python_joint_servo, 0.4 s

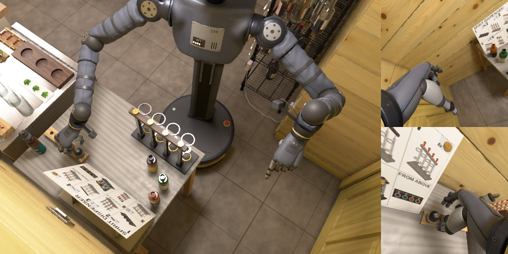R joints 23 51 -35 83 23 -59 62, 562 -458 132, 0 0 -100, 82 -57 0, 49, tips 14 15 124, 24 79 125, 6 79 125, -10 40 66, -21 39 59. L joints 54 58 -19 109 70 -97 16, 521 340 502, 0 0 -100, -97 26 0, 72, tips 15 12 123, 15 -106 124, 6 -44 74, -10 -40 66, -21 -39 60. Torso joints 860. Base. Camera 920 121 1463, -41 -8 -91, -27 96 4
right.servo_j([0.401, 0.894, -0.612, 1.445, 0.399, -1.028, 1.076])
right.gripper.move(0.049)
right.move_thumb(0.014, 0.015, 0.124)
right.move_index(0.024, 0.079, 0.125)
right.move_middle(0.006, 0.079, 0.125)
right.move_ring(-0.010, 0.040, 0.066)
right.move_little(-0.021, 0.039, 0.059)
left.servo_j([0.940, 1.019, -0.327, 1.905, 1.223, -1.692, 0.275])
left.gripper.move(0.072)
left.move_thumb(0.015, 0.012, 0.123)
left.move_index(0.015, -0.106, 0.124)
left.move_middle(0.006, -0.044, 0.074)
left.move_ring(-0.010, -0.040, 0.066)
left.move_little(-0.021, -0.039, 0.060)
torso.move(0.860)
base.move(0.000, 0.000, 0.000)

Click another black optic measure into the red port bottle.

right.servo_j([0.387, 0.827, -0.627, 1.328, 0.342, -0.935, 1.080])
right.move_thumb(0.015, 0.015, 0.124)
left.move_index(0.015, -0.107, 0.124)
left.move_middle(0.006, -0.044, 0.075)
left.move_little(-0.021, -0.038, 0.060)
